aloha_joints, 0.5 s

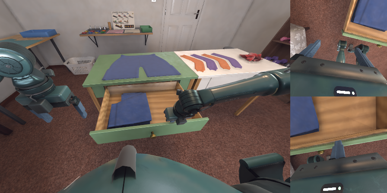R joints 103 53 -120 135 -117 69 -92, 367 -190 130, 29 0 -96, 1 -100 0, 0. L joints 88 62 -73 125 98 -103 64, 359 240 262, 1 0 -100, 0 -100 0, 110. Torso joints 204. Base. Head -9 43. Camera 111 -12 555, 72 -11 -68, -15 -99 0
[1.537, 1.079, -1.266, 2.187, 1.711, -1.804, 1.119, 1.00, 1.794, 0.924, -2.099, 2.363, -2.039, 1.209, -1.612, 0.00, 0.204, 0.000, 0.000, 0.000, -0.149, 0.752]

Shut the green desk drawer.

[1.534, 1.080, -1.268, 2.188, 1.707, -1.801, 1.119, 1.00, 1.658, 0.848, -2.180, 2.466, -2.320, 1.248, -1.353, 0.00, 0.206, 0.000, 0.000, -0.001, -0.149, 0.752]
